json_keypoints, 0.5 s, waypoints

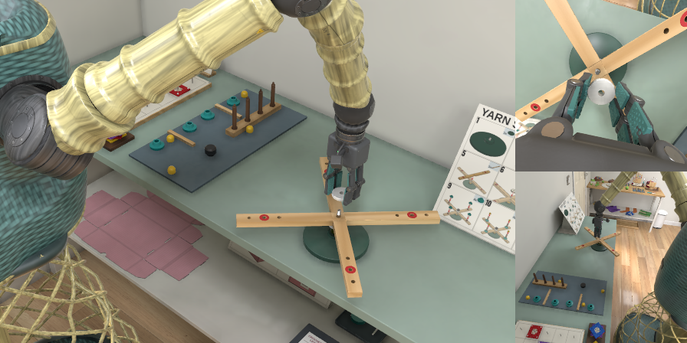R 671 -368 139, -1 0 -100, -16 99 1, 42. Base. Camera -237 -1224 1109, 49 63 -60, 80 -60 2
{"arm": {"points": [671.7, -368.3, 259.1, 676.0, -398.2, 138.9, 665.9, -337.3, 139.3]}, "base": [0.0, 0.0, 0.000]}

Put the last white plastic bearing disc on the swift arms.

{"arm": {"points": [671.2, -374.8, 255.1, 674.9, -400.6, 135.1, 666.3, -349.3, 135.1]}}
